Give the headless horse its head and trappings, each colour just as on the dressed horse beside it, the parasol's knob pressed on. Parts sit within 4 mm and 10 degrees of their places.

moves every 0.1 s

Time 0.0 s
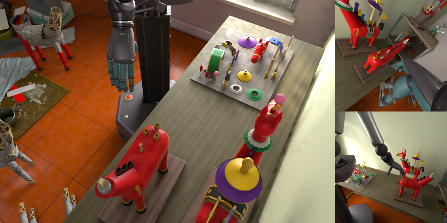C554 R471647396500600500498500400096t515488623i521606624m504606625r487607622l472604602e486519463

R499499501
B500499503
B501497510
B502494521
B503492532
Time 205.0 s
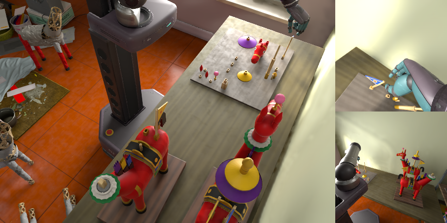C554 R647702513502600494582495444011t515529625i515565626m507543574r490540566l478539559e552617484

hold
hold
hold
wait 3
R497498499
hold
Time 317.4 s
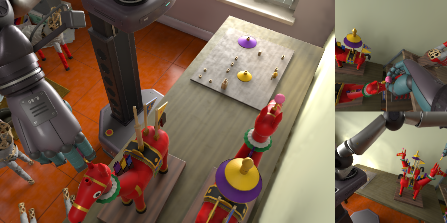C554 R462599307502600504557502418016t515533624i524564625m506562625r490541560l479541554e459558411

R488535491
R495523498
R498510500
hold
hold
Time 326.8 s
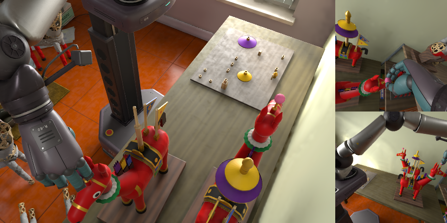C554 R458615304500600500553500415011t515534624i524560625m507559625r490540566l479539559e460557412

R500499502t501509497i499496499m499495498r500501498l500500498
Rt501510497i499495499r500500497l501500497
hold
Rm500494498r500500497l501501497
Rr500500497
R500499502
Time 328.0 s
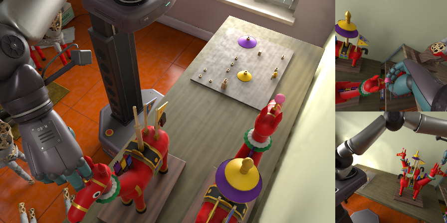C554 R458614304500600500553500415011t515534624i524559625m506559625r490540559l478540553e460557412

Rt500497500i500504500m500504500
Rt500494500i500507500m500508500r500500501
Rt500488500i500511500m500513500r500500503l501499502
Rt500492500i500508500m500509500r500501503l501499504
Rm500504500r500501503
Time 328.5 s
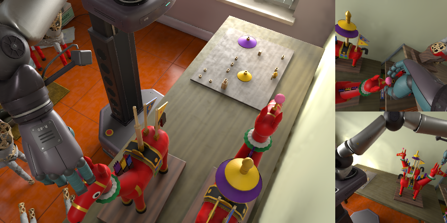C554 R458615304500600500553500415034t515523624i524571625m506572626r490540562l479539557e460557412

Rr500501503l500500503
Rr500500502
R500495502r500500502
R500486502
R503475507r500500501
R511469519500498500500
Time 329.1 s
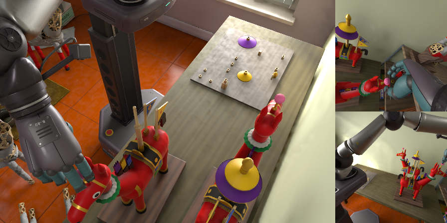C554 R459610305500600500553500415034t515522624i524571625m506571626r490540566l479539559e460556412

R520470534500496500500
R529481549500494500500
R534494559500491500500e513454549
R537505563500490500500e510458550
R538512564500489500500
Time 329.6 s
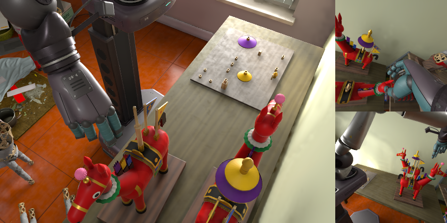C554 R469605322500600500560500420034t515522624i524571625m506571626r490540566l479539559e466540428

R539515564500488500500
R539518565500488499500
R539519564501488499500
R537521564501488500500
R537522563501488500500e501484537
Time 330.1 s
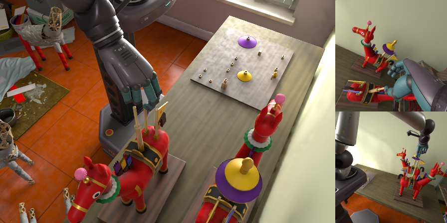C554 R484613346500600500572500431034t515522624i524571625m506571626r490540566l479539559e469530445

R537523563500488500500e499486536
R536524562500488500500
R536524562500488500500
R537525562500489500500
R537525561501489499500
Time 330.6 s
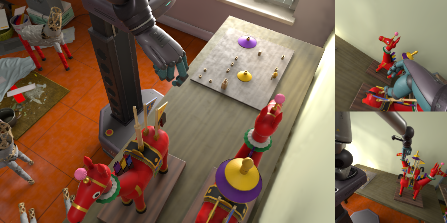C554 R501623373500600499583499444034t515522624i524571625m506571626r490540566l479539559e469525459

R536526561501489499500
R536526561501488500500
R536527561500488500500
R536527561500488500500
R535527560500488500500
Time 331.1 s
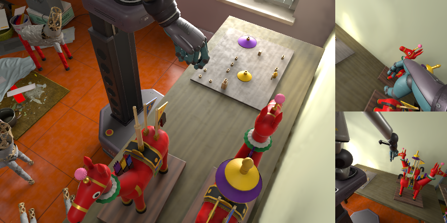C554 R516634397500600500591499459034t515522624i524571625m506571626r490540566l479539559e469523467

R535528560500488500500
R535528560500489499500
R535528560500489499500
R535528560501489499500e504502489
R532526554501489500500
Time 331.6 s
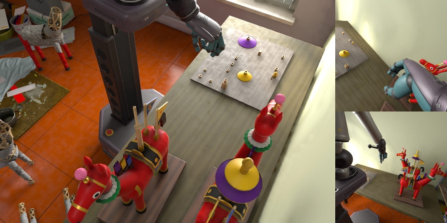C554 R529644418501600500596499472034t515522624i524571625m506571626r490540566l479539559e471523467

R521518537
R511509520500496500500
R503503508
hold
hold
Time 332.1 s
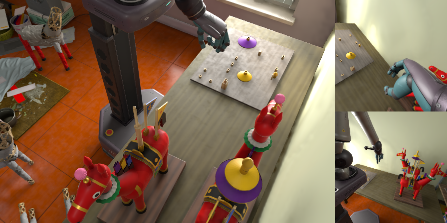C554 R534649428501600500598499478034t515522624i524571625m506571626r490540566l479539559e472524464

hold
hold
hold
R499500499
R498500498
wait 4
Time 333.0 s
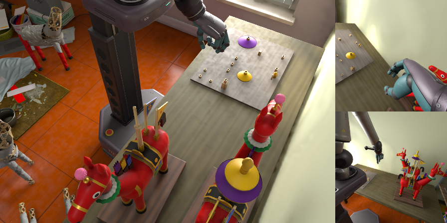C554 R534649427501600500598499478034t515522624i524571625m506571626r490540566l479539559e472524464

R511509518500496500500
R522518536500493499500
R532526552500490499500
R534529558500489500500
R533531559500489501500
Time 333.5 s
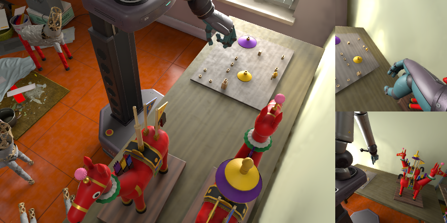C554 R543655440501600500599499487034t515522624i524571625m506571626r490540566l479539559e478526458

R533531559500489501500
R533532558500489500500
R534531558500488500500
R534531558499488499500
R534532558499488499500
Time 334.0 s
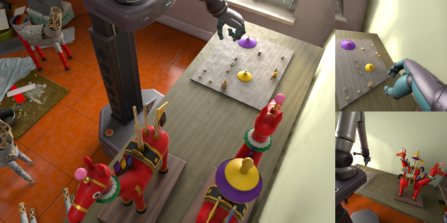C554 R558669466500600501600500505034t515522624i524571625m506571626r490540566l479539559e503533459

R534532558500489499500
R534533558500489499500
R534533558500489500500
R533533558500488500500
R533533558500488499500
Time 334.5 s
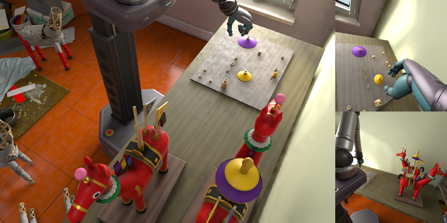C554 R572683489500600501598500520034t515522624i524571625m506571626r490540566l479539559e524545471

R533533557500488499500
R533534557501489499500
R533535557501489499500
R532536556501489500500
R532537556500488500500
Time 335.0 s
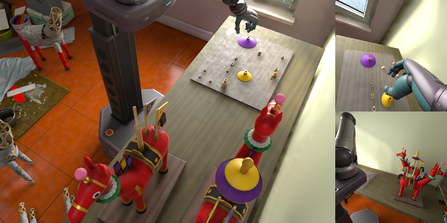C554 R585695509500600501594499534034t515522624i524571625m506571626r490540566l479539559e539560483

R532537555500488499500
R532539554500488499500
R531540553500489499500
R530542552500489499500
R528545549500490499500
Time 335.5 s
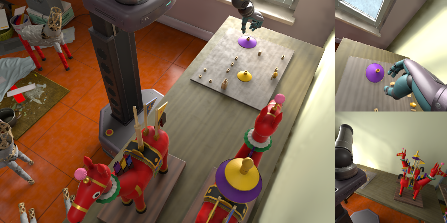C554 R599713533500600501587499550034t515522624i524571625m506571626r490540566l479539559e548579493

R526547544501491499500
R520545534501493499500
R513539523
R507526512
hold
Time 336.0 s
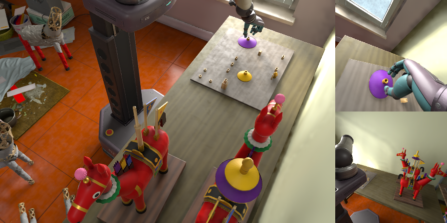C554 R606729544500600501583499556034t515522624i524571625m506571626r490540566l479539559e552599497

hold
R499501500500500500500
hold
hold
hold
R499505500
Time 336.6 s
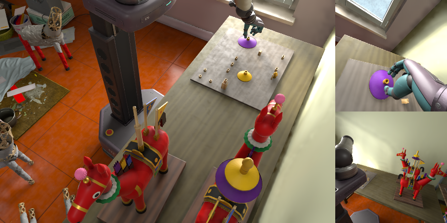C554 R606730544500600502583499556034t515522624i524571625m506571626r490540566l479539559e552601498

R499511500
R499514500
R499514500
hold
R499505500
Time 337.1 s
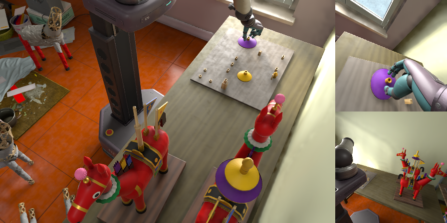C554 R606734544500600501583499557034t515522624i524571625m506571626r490540566l479539559e552606498

R499501500
hold
hold
Rt500504500i500495500m500494500
hold
Rt500504500i500495500m500494500
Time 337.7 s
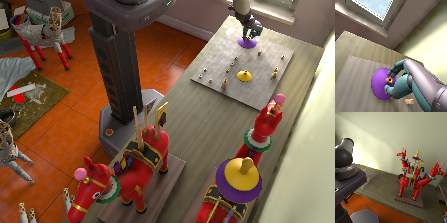C554 R606735544500600502583499556028t515525624i524568625m506567626r490540566l479539559e552606498

Rt500504500i500495500m500494500
Ri500495500m500494500
Rt500503501i500494500m500494500
Rt500504501i500494500m500494500
Rt500504500i500494500m500494500
